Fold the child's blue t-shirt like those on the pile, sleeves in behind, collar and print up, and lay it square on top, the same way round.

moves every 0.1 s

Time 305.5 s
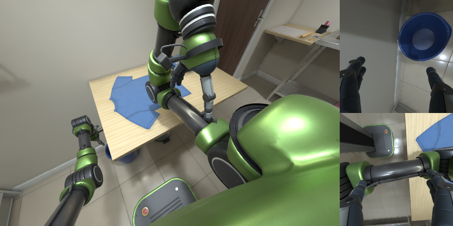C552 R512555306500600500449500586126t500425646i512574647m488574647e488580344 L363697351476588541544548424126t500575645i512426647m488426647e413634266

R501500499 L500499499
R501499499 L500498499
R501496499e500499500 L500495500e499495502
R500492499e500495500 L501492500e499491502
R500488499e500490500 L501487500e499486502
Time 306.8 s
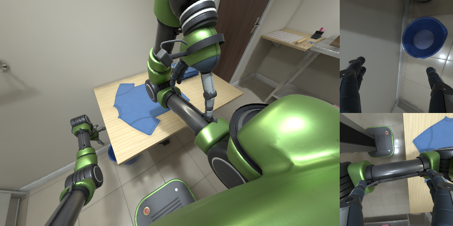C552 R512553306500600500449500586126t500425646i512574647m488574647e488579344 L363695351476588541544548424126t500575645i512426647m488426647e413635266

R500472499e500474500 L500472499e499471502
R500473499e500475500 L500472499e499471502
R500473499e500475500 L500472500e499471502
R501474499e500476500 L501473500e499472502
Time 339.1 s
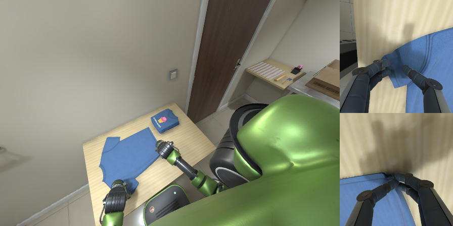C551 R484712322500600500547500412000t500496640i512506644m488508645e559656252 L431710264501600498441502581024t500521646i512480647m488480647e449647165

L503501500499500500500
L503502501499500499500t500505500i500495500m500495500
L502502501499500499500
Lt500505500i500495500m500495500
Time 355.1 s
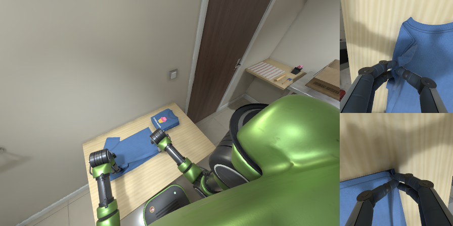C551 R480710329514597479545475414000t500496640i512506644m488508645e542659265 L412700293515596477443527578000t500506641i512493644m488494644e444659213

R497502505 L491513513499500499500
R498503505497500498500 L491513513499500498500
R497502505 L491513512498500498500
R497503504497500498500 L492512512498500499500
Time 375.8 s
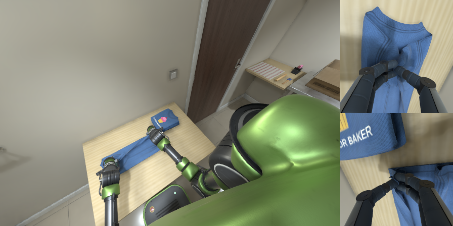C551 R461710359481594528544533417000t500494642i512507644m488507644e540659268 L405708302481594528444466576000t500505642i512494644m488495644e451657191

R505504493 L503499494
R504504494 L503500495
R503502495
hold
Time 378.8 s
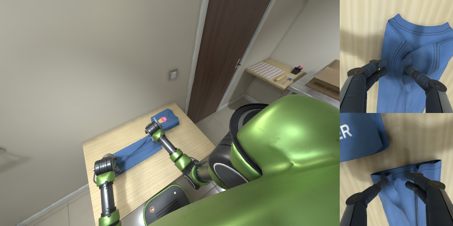C551 R465711353502600495547495412036t500473645i512526647m488526647e531658277 L408708297502600496441505581037t500528646i512474647m488474647e448659204

L501499499
hold
hold
hold
R502500497499500499500 L503500496
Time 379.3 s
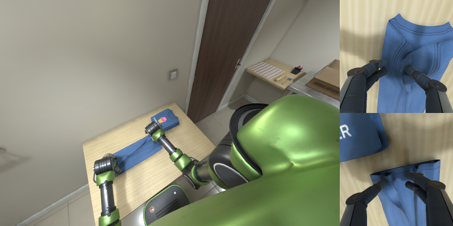C551 R465711353503600495547495412037t500473645i512526647m488526647e531658277 L408708297503600495441506581037t500528646i512474647m488473647e447659205

R504499494 L505500493499500500500
R505499492498500499500 L507500490499500499500
R506499491498500499500 L507499490
R506499491497500498500 L507499490499500499500
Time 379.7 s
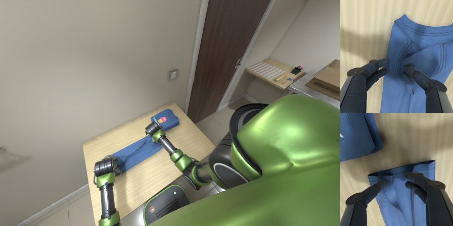C551 R466711351504600493547492412037t500473645i512526647m488526647e531658277 L410708294504600494441507581037t500528646i512474647m488473647e448659203

R506499491 L507499491498500499500
R505499491498500498500 L507500490
R505499491498500498500 L507500490498500499500
R505499491497500498500 L507500490498500499500
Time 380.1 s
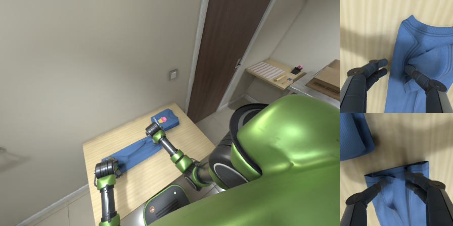C551 R468711348506599491547489412037t500473645i512526647m488526647e532658276 L412708291505600492441509581037t500528646i512474647m488473647e449658200

R506499491 L507499490
R506499491497500499500 L507499490499500499500
R506499491498500499500 L507500490499500498500
R505499491498500499500 L507500490498500498500
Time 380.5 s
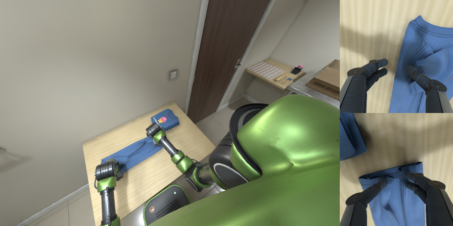C551 R469711345508599488547486413037t500473645i512526647m488526647e533659275 L415708288506599491442511580037t500528646i512474647m488473647e449658198

R505499491498500498500 L507500490
R505500491497500498500 L507500490498500499500
R506499491497500498500 L507500490
R506499491 L507500490498500499500
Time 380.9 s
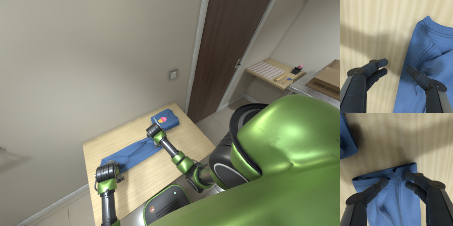C551 R471711343510598485546482413037t500473645i512526647m488526647e534659274 L417709285507599489442514580037t500528646i512474647m488473647e450658196

R506498491498500499500 L507499490
R508493489501500501500 L506494488500500500500
R511486487503500502500 L505489486503500502500
R513482484506500504500 L504485485505500503500
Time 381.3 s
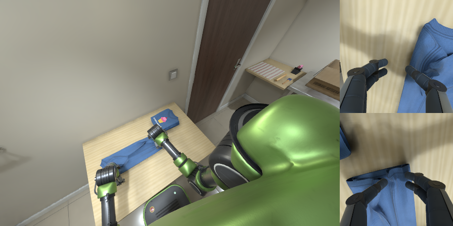C551 R474708339509599486546484413037t500473645i512526647m488526647e536659271 L419707281507599489442513580037t500528646i512474647m488473647e451657192

R514479483507500504500 L504483484505500504500
R514479483507500505500 L503483485505500504500
R514479484507500505500 L503483485505500504500
R514480484507500505500 L503484485506500503500
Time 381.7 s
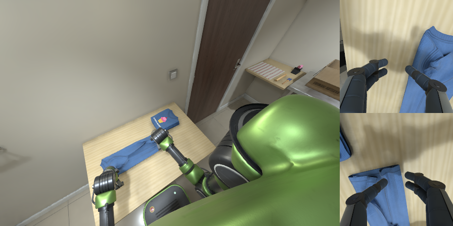C551 R478701335503600494547494412037t500473645i512526647m488526647e544659264 L419701277502600495441505581037t500528646i512474647m488473647e453655184

R513481485507500504500 L503484486505500503500
R510486489505500503500 L503489489504500502500
hold
hold
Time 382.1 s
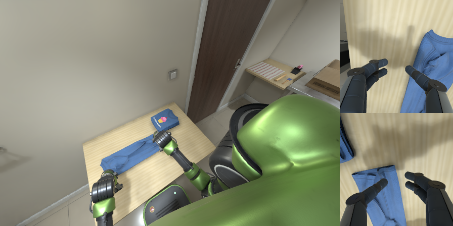C551 R481697332500600500547500412037t500473645i512526647m488526647e550658258 L420698274500600500441500581037t500528646i512474647m488473647e455652178

L500499500
hold
hold
hold
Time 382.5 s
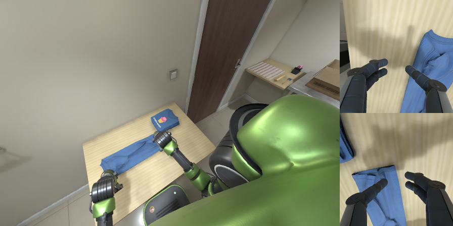C551 R481697331500600500547500412037t500473645i512526647m488526647e550658257 L420698274500600500441500581037t500528646i512474647m488473647e455652178

R500498498498502502500t500498500i500502500m500501500 L499501504t500503500i500496500m500497500
R499498498497505504500 L496502510499500500500t500504500m500496500
R498497498495507506500t500499500i500501500m500501500 L494503516498500499500
R498497499495508506500 L492504520
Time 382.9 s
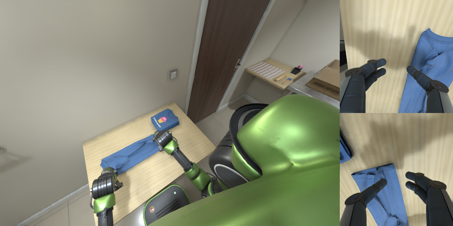C551 R480696331495600496542498409039t500471645i512528647m488527647e550658258 L418698278501600499441502581044t500531646i512470647m488470647e454654181

R498497499494509507500 L491504524498500499500
R498497499494509507500 L490504526498500499500
R498496498493510508500 L490504527497500498500
R497496498493510508500 L490504528
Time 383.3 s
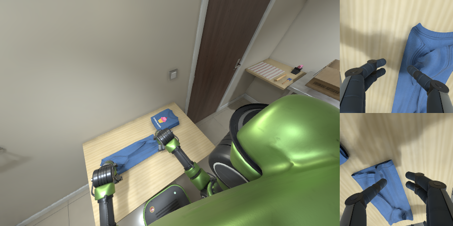C551 R479695330486599490533495406039t500471645i512528647m488527647e549658257 L415700286502600496441505581045t500532646i512470647m488470647e451657192

R497496498493511508500 L490505528498500498500
R497496498493511508500 L490505527498500499500
R497495498492512508500 L490504525498500499500
R497495498492512509500 L491503524498500499500
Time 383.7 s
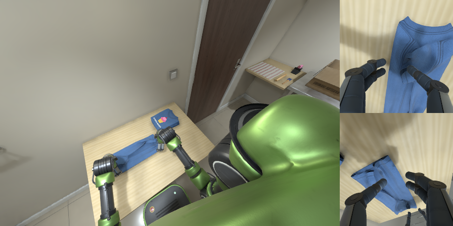C551 R478694330475596484521489403039t500471645i512528647m488527647e549658257 L412702295504600493441508581045t500532646i512470647m488470647e448659203

R497494498492513509500 L492503521498500499500
R497494498491513509500 L494503517
R497494498491513509500 L496504510499500499500
R497494499491514509500 L498506505
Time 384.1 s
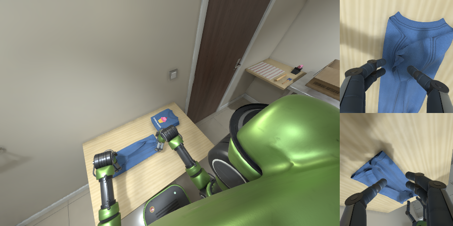C551 R476692329463590479508481402039t500471645i512528647m488527647e548658256 L410703300505599491442510580045t500532646i512470647m488470647e445659210

R497494499491514509500 L500508501
R497494499490515509500 L500510500
R497494499490515509500 L500511499
R496494499490516509500 L500511499
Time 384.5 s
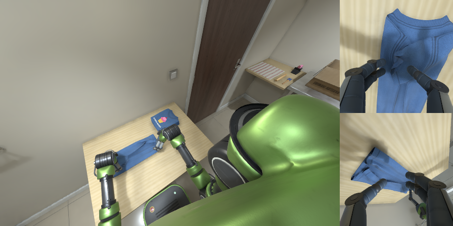C551 R475690329450583477494470405039t500471645i512528647m488527647e548658255 L409707301505599491442511580045t500532646i512470647m488470647e445659211

R496494500490516510500 L501510499
R496494500489516510500 L501509499
R497494500489516510500 L502505496
R497494500489516509500 L503502493
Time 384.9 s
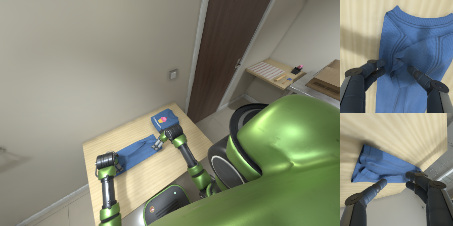C551 R473688329437574477481457412039t500471645i512528647m488527647e548658254 L410709300505599491442511580045t500532646i512470647m488470647e445659210

R497494500489517509500 L505500491
R497493500488517509500 L505500490
R497494500488518509500 L505500490
R497494501488518509500 L505500490
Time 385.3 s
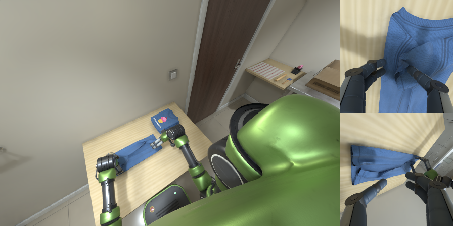C551 R472686330425564482469443424039t500471645i512528647m488527647e548658253 L411710297505599491442510580045t500532646i512470647m488470647e446659207

R497494501488518509500 L506500490
R497494501488518509500 L506499490
R497495501487518508500 L505499491
R497495502487519508500 L505500490
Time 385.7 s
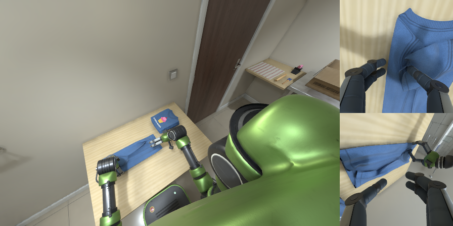C551 R470684331417554490461430440039t500471645i512528647m488527647e549657251 L413710294505599491442510580045t500532646i512470647m488470647e447659204

R498495502487519508500 L505500490
R498496502487519508500 L505500490
R499496502487519508500 L505499490
R499497502486519508500 L506500490
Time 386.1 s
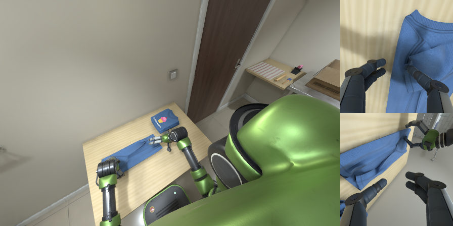C551 R469683332411546502457418461039t500471645i512528647m488527647e549657249 L414710291505599491442510581045t500532646i512470647m488470647e448658201

R499497502486519507500 L506500490
R498497502486520507500 L505498491
R499498502486520507500 L505492490
R499498502486520507500 L505486490
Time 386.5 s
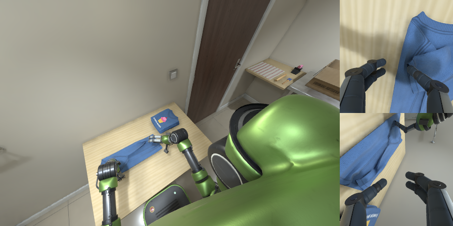C551 R469682334410540515458410485039t500471645i512528647m488527647e550656247 L416709288505599491442510581045t500532646i512470647m488470647e449658197

R500499503486519506500 L506481490
R500499503486519506500 L506479490
R500500503486520506500 L506479490
R500500502486519505500 L505480491
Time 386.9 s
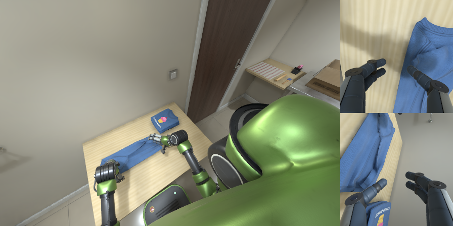C551 R468682335412537529464407509039t500471645i512528647m488527647e552656245 L418702285505599491442510580045t500532646i512470647m488470647e450657195

R500500501490513504500 L504485494
R500500500494507502500
hold
hold
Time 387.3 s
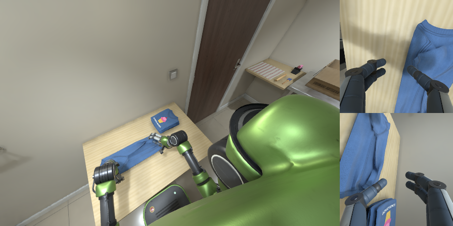C551 R468682336414537534467407519039t500471645i512528647m488527647e552656245 L419699284505599491442510580045t500532646i512470647m488470647e450657194

hold
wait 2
R501500500496506502500t500499500i500501500m500501500 L503498503502494495500t500498500i500501500m500501500
R501501501491513503500 L505496508505488491500t500495499i500504499m500504499
R501502502487517504500 L507495511507484487500t500499500i500501500m500501500
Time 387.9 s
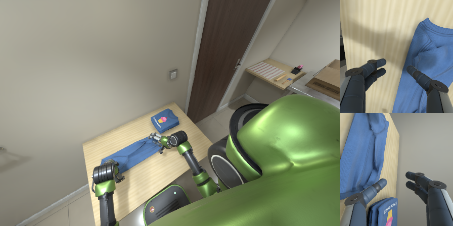C551 R468682336415538538470408524041t500470645i512528647m488528647e553655245 L419699285510599493438511577042t500530646i512471647m488471647e450657195

R501502502485519504500 L508494513507482486500t500499500i500501500m500501500
R501503502485519504500 L508494513507482485500t500501500
R501503502485519504500 L508493514506482485500
R501504502485519504500 L507493513506481485500
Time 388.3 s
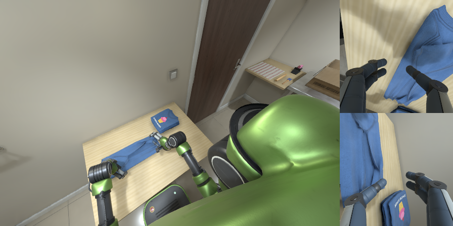C551 R469683337423541549482413545041t500470645i512529647m488528647e554655245 L422697290527596505426517565041t500530646i512472647m488471647e450658197

R501504501485519503500 L507493514506481485500
R501505501485519503500 L507493514506481485500
R502505501485519503500 L507493514505481485500
R502505501485518503500 L507493513505481485500
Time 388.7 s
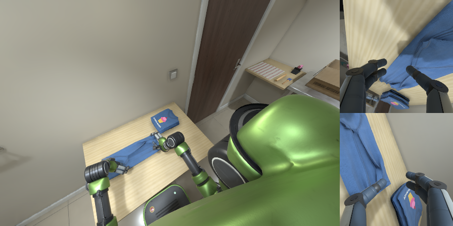C551 R469685338433548557496422562041t500470645i512529647m488528647e554656247 L425694296540590518417527549041t500530645i512472647m488471647e450658199

R502506500485518502500 L506493513505481485500
R502506500485518502500 L506493514505481485500
R502506500486518501500 L506492514504481485500
R502506500486517501500 L506492514503481485500
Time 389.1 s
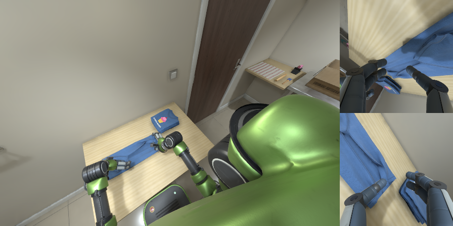C551 R470687339445557561512433573041t500470645i512529647m488528647e554656249 L427692301549581533414540532041t500530645i512472647m488471647e450658200

R502506499486517501500 L505493514503481485500
R502506499486517501500 L505493514503481485500
R502506499486517501500 L505493513503481485500
R502507499486516501500 L505493513503481485500
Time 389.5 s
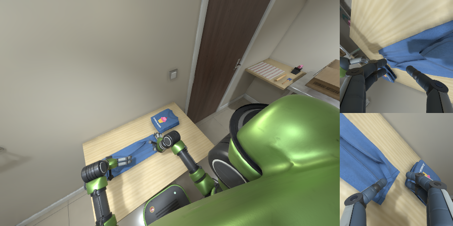C551 R471690339456566561528446579041t500470645i512529647m488528647e552657251 L429690306554570547417554514041t500530645i512472647m488471647e450658201

R502507498486515501500 L504493513502480485500
R502507498486515500500 L504493513502480485500
R501506498486515500500 L504493513501480485500
R501506499486515500500 L504493513501481485500
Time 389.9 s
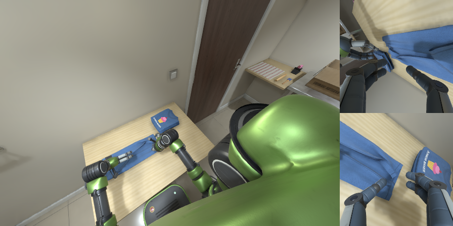C551 R472692338466575556543459581041t500470645i512529647m488528647e550658254 L430687311552560561426567498041t500530645i512472647m488471647e450658201

R502507498487515500500 L504494513501481485500
R502507498487514500500 L503494513501480485500
R502506497487514499500 L503495513500480485500
R502506497488513499500 L503495512500480485500
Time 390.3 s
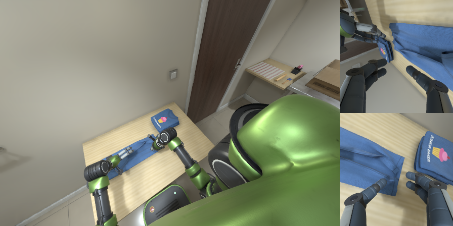C551 R472695338475584549556471578041t500470645i512529647m488528647e548658257 L431685316547551572441579483041t500530645i512472647m488471647e449658201

R501506497488513499500 L503495513499481485500
R501506497488512499500 L503495512499481486500
R501505497488512499500 L502495512499480486500
R501505497489512499500 L502496512498480486500
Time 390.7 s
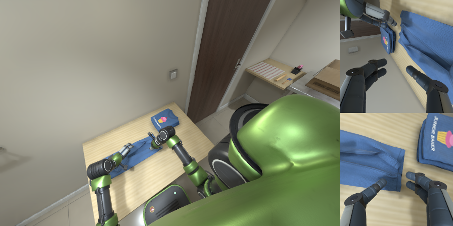C551 R473697337483590540566481572041t500470645i512529647m488528647e546659260 L431684320537544581460587471041t500530645i512472647m488471647e449658201

R501505497489511499500 L502496511498480485500
R502505497490511499500 L502497511498480485500
R501504497490510499500 L502498511498480485500
R501504498492508499500 L502498511497480486500
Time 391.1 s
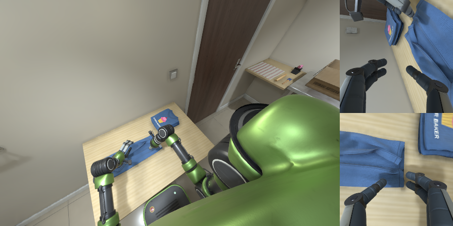C551 R473699336489595530575488565041t500470645i512529647m488528647e544659262 L432683325525541588483591462041t500530645i512472647m488471647e448659202

R501503498494507499500 L502498511497481486500
R501502498495506499500 L502498511496481486500
R501502497495505500500 L502499511496481486500
R501502497495505500500 L502499510496480486500
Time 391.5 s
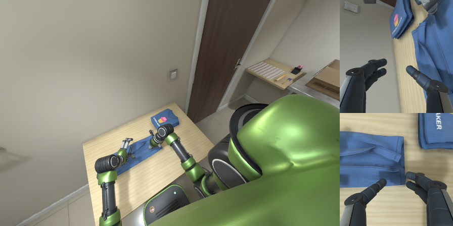C551 R473700335492597524580492560041t500470645i512529647m488528647e543659263 L432682329512542590507590457041t500530645i512472647m488471647e447659204

R501502497496505500500 L502499510496480486500
R501501498496505500500 L502499509495480486500
R501501498496505500500 L502500509495481486500
R501502498496504499500 L502501509494481486500
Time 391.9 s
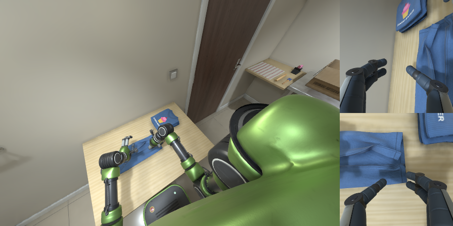C551 R474701334493598520583495556041t500470645i512529647m488528647e542659264 L432682332498546589531585457041t500530645i512472647m488471647e446659207

R501502498496504499500 L502502509494481486500
R501501498497503500500 L502501509494480486500
L503502508493480486500
L503502508493481486500
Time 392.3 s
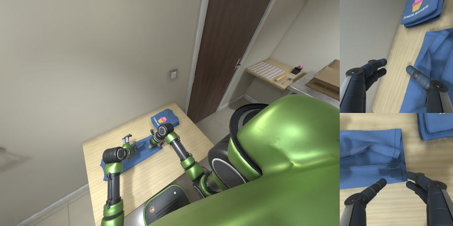C551 R474702334494599516585497553041t500470645i512529647m488528647e542659264 L432683335486553583554575461041t500530645i512472647m488471647e445659212

L503502508493481487500
L503502508493481487500
L503503508492481487500
L503503508492481487500
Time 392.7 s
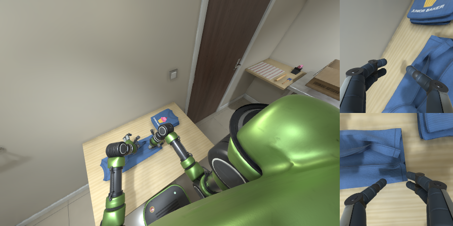C551 R474702334494599516585497552041t500470645i512529647m488528647e542659264 L433685338477563574572562469041t500530645i512472647m488472647e444659219

L504503507492481487500
L504503507491481487500
L504503507491481487500
L505503507491481487500
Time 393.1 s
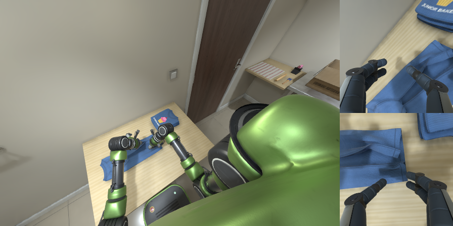C551 R474702334494599516585497552041t500470645i512529647m488528647e542659264 L434686340473573562586548481041t500530645i512472647m488472647e443658226

L505503507490481487500
L505503506490482487500
L505503506490482487500
L506503506490482488500
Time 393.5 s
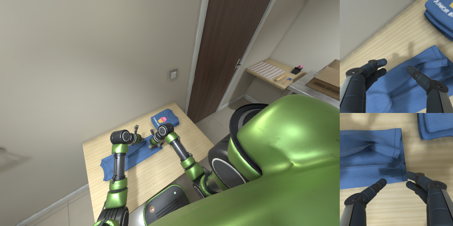C551 R474702334494599516585497552041t500470645i512529647m488528647e542659264 L435688342473584547594533496041t500530645i512472647m488472647e442656233

L506504506489482488500
L506503506488482488500
L506503506488482488500
L507503505488482488500
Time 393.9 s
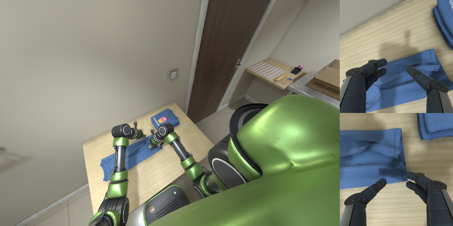C551 R474702334494599516585497552041t500470645i512529647m488528647e542659264 L437689344477593530597520513041t500530645i512472647m488472647e442654242

L507503505488482488500
L507503505488482489500
L507502506488482489500
L507502506487482489500
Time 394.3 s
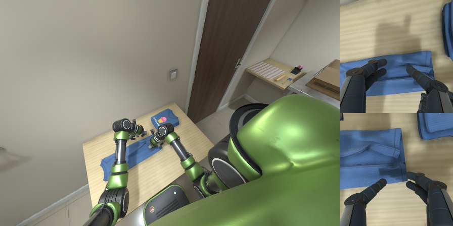C551 R474702334494599516585497552041t500470645i512529647m488528647e542659264 L440691346485598512594511531041t500530645i512472647m488472647e441651249

L507502506487482489500
L507502505487483489500
L508502505487484489500
L510504506491488492500
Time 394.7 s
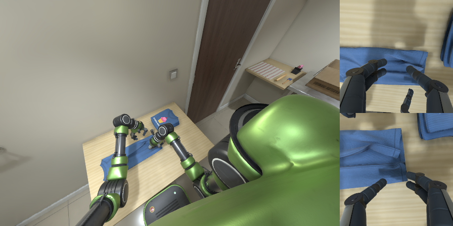C551 R474702333494599516585497552041t500470645i512529647m488528647e542659264 L443692348497600495588505548041t500530645i512472647m488472647e439647257

L512506507
L515509508
L517511509500500500500
L520513510
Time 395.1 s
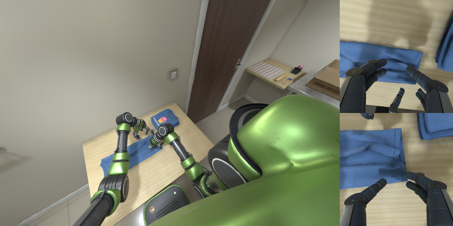C551 R474702333494599516585497552041t500470645i512529647m488528647e542659264 L447695350501600490585504553041t500530645i512472647m488472647e440645260

L521513512
L521513512
L520513511
L518511510
